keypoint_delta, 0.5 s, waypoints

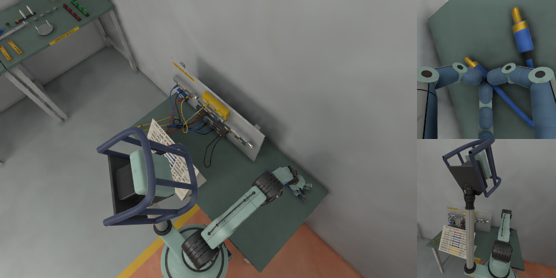R 533 1510 381, 57 82 -10, -81 58 13, 8, tips 0 -15 131, 10 4 132, -10 4 132. Base. Camera 2278, -2 90 43, 100 2 0

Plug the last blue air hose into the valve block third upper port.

R500477500493504502507494499t500502500i495499498m507498497 B500500500
